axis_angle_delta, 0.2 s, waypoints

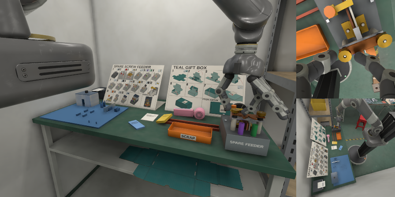R 481 -393 954, 0 0 -100, -36 -93 0, 31, tips 0 -28 176, 30 123 159, 0 26 178, -30 124 157. Base. Camera -98 -325 1130, 87 40 -27, 42 -91 -1

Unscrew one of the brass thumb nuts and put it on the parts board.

position: -0.1 0.1 0.0; rotation: -0.01 0.00 -1.00 27.9; gripper: 3.1; thumb: 0.0 0.0 0.0; index: 0.0 0.2 -0.2; middle: 0.0 0.0 0.0; ring: 0.0 0.0 0.0
base: 0.0 0.0 0.0
